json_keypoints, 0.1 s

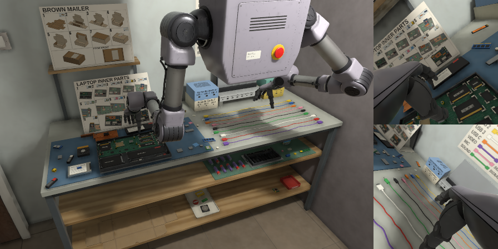R 320 -370 173, 0 0 -100, 97 25 0, 96, tips 15 -12 123, 26 105 124, 5 106 125, -16 106 122, -40 102 103. L 458 313 100, -1 0 -100, -100 -2 1, 71, tips 15 -5 125, 25 -91 126, 5 -91 125, -15 -89 122, -37 -88 109. Base. Camera -734 506 814, 80 -32 -52, -37 -93 0
{"right": {"points": [319.5, -370.2, 292.7, 263.7, -384.6, 172.6, 376.1, -356.1, 172.9], "thumb": [15.0, -12.0, 123.1], "index": [25.9, 105.5, 124.4], "middle": [5.0, 106.3, 125.3], "ring": [-16.1, 106.2, 121.7], "little": [-39.7, 102.0, 103.2]}, "left": {"points": [458.5, 313.5, 219.7, 412.3, 312.2, 100.0, 503.1, 314.4, 99.4], "thumb": [15.2, -4.9, 124.6], "index": [24.5, -90.9, 125.7], "middle": [5.0, -90.6, 125.3], "ring": [-14.6, -89.4, 121.7], "little": [-36.6, -87.8, 109.2]}, "base": [0.0, 0.0, 0.000]}

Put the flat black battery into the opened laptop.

{"right": {"points": [319.6, -370.3, 292.6, 263.6, -384.4, 172.4, 376.1, -355.8, 172.7], "thumb": [15.0, -11.9, 123.1], "index": [25.9, 105.4, 124.4], "middle": [5.0, 106.2, 125.3], "ring": [-16.1, 106.2, 121.8]}, "left": {"points": [507.7, 294.2, 201.7, 467.5, 292.2, 81.6, 548.7, 295.4, 81.9], "thumb": [15.2, -14.9, 124.6], "index": [24.5, -85.9, 125.7], "middle": [5.0, -88.6, 125.3], "ring": [-14.7, -87.5, 121.7], "little": [-36.8, -87.2, 109.3]}}
